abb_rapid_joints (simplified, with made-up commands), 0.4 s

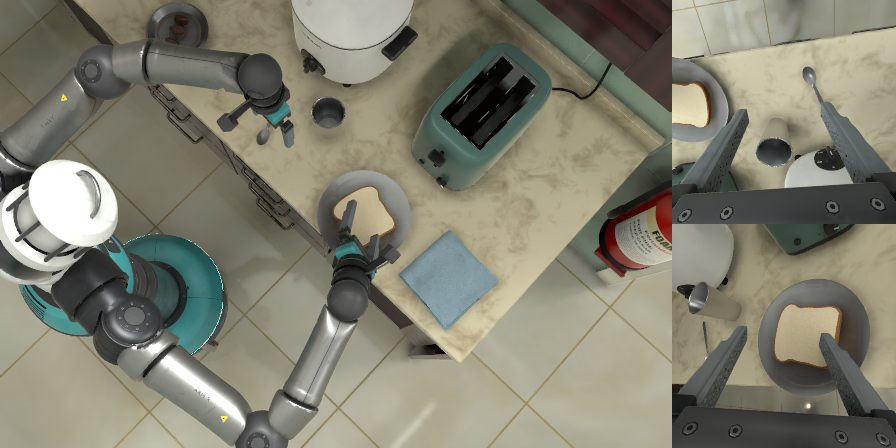R joints 53 86 -47 107 -77 51 32, 464 -307 913, 61 42 -67, -7 -82 -57, 80. L joints 114 -1 -97 54 -67 98 -125, 459 -58 979, 0 0 -100, 0 100 0, 80. Torso joints 101. Camera 239 -454 2188, 14 14 -98, 72 -69 1
T_ROB_R: MoveAbsJ [53.1,85.9,-46.5,107.1,-77.0,51.1,32.0], v10, fine, tool0;
T_ROB_R: g_MoveTo 80.0;
T_ROB_L: MoveAbsJ [113.8,-1.3,-96.8,53.7,-66.5,98.3,-124.7], v10, fine, tool0;
T_ROB_L: g_MoveTo 80.0;
Set_torso [101.2];

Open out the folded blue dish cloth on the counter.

T_ROB_R: MoveAbsJ [55.2,82.1,-47.3,105.8,-96.2,62.4,33.9], v150, fine, tool0;
